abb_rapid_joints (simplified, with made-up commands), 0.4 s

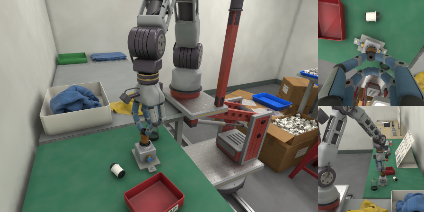R joints -44 22 118 0 40 113, 630 327 116, -1 0 -100, 36 -93 0, 15, tips 19 -16 146, 18 16 145, -18 6 142, -18 -5 142. Torso joints 372. Camera 798 779 433, -36 -81 -45, -92 40 1
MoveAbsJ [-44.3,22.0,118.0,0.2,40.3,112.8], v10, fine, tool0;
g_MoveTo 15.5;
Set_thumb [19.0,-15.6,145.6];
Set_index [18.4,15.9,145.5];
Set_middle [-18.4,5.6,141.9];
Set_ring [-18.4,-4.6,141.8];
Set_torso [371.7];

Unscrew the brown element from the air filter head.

MoveAbsJ [-42.4,22.1,117.6,-0.3,40.6,54.8], v50, fine, tool0;
g_MoveTo 0.8;
Set_thumb [18.3,3.3,136.6];
Set_index [18.4,-11.2,132.6];
Set_middle [-18.4,-11.3,133.1];
Set_ring [-18.4,12.5,132.9];
